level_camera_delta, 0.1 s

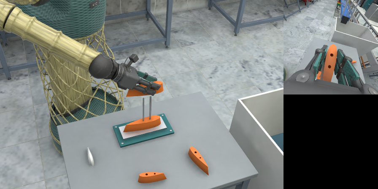R 40 849 976, 78 58 23, 29 -1 -96, 30. Camera 1104, 0 68 74, 100 0 0

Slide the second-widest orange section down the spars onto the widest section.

R495507500500494501470
